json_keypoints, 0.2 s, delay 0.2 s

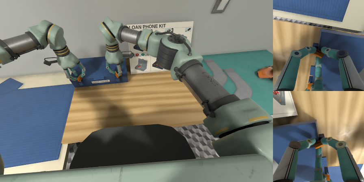R 579 77 100, 0 0 -100, -82 57 0, 21, tips 0 -18 147, 15 8 146, -17 10 147. L 561 304 99, 0 0 -100, 73 69 0, 20, tips 0 18 147, 15 -8 146, -17 -10 147. Base. Head -4 53. Camera 102 -2 545, 59 -4 -80, -7 -100 0
{"right": {"points": [578.7, 77.3, 219.7, 595.4, 65.7, 99.7, 561.9, 88.8, 99.7], "thumb": [0.0, -18.1, 146.8], "index": [15.4, 7.8, 146.2], "middle": [-17.1, 9.9, 147.2]}, "left": {"points": [561.1, 304.7, 219.3, 575.7, 318.1, 99.3, 546.3, 290.4, 99.4], "thumb": [0.0, 17.8, 146.6], "index": [15.0, -7.8, 146.4], "middle": [-17.3, -9.8, 147.2]}, "base": [0.0, 0.0, 0.000], "head": [-0.068, 0.927]}

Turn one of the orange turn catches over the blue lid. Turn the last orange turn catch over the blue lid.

{"right": {"points": [576.2, 73.4, 219.2, 586.5, 56.8, 99.2, 565.4, 89.7, 99.2], "thumb": [0.0, -18.4, 147.2], "index": [14.3, 16.9, 148.2], "middle": [-12.2, 1.2, 144.2]}, "left": {"points": [558.1, 308.1, 219.5, 566.1, 325.9, 99.5, 550.1, 290.4, 99.5], "thumb": [0.0, 18.4, 146.6], "index": [15.1, -16.5, 147.4], "middle": [-11.8, -0.9, 143.8]}, "head": [-0.070, 0.927]}
